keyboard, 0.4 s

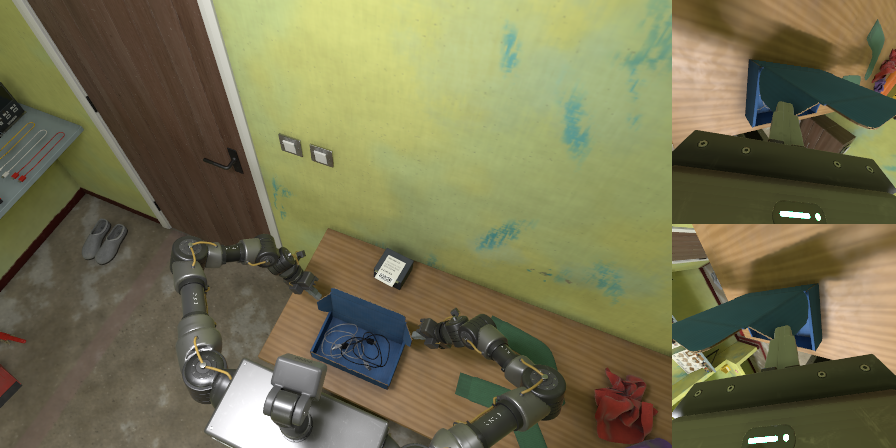R 191 1580 534, -53 82 23, 75 57 -34, 0. L -138 1580 681, 52 82 -24, 75 -58 -33, 0. Base. Camera 1793, -4 85 52, 100 5 0

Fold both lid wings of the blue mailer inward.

R> a24 f7 s9 L> d8 f7 s24
